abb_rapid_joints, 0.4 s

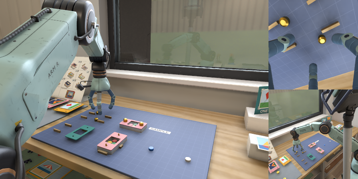R joints -44 46 58 -8 68 -2, 452 442 40, 0 0 -100, 67 74 0, 75, tips 0 -45 146, 40 22 146, -39 22 146. Torso joints 152. Base. Camera 6 -218 338, 69 68 -26, 70 -71 0
MoveAbsJ [-43.8,45.7,58.2,-8.4,68.0,-1.7], vmax, fine, tool0;
g_MoveTo 74.6;
Set_thumb [0.0,-45.3,146.4];
Set_index [39.6,22.3,146.0];
Set_middle [-39.2,22.5,146.1];
Set_torso [152.4];
Set_base [0.0,0.0,0.0];

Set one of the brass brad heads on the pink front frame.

MoveAbsJ [-44.9,46.3,55.9,-8.5,70.0,5.6], vmax, fine, tool0;
g_MoveTo 35.9;
Set_thumb [0.0,-27.9,132.2];
Set_index [20.3,11.9,132.4];
Set_middle [-21.0,12.1,132.5];
